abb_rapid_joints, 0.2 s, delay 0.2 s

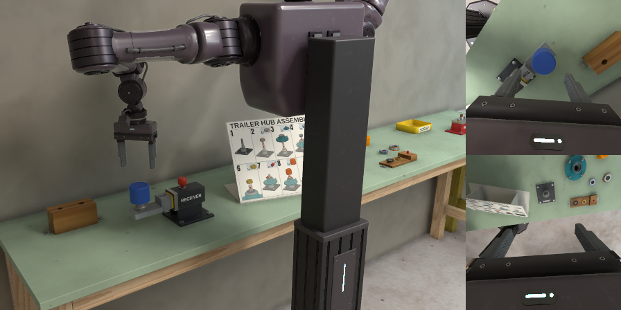R joints 5 144 -9 94 -84 53 90, 355 -500 539, 0 0 -100, 0 -100 0, 110. L joints 73 93 -88 131 -78 -9 -99, 301 358 210, 0 0 -100, 71 71 0, 76. Torso joints 874. Base. Camera -933 838 658, 80 -52 -31, -55 -84 0
T_ROB_R: MoveAbsJ [5.1,144.0,-9.2,94.4,-83.5,53.5,90.4], vmax, fine, tool0;
T_ROB_R: g_MoveTo 110.0;
T_ROB_L: MoveAbsJ [73.4,93.1,-88.1,130.5,-77.9,-8.9,-98.5], vmax, fine, tool0;
T_ROB_L: g_MoveTo 75.9;
Set_torso [874.3];
Set_base [0.0,0.0,0.0];

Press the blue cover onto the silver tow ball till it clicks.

Stop;
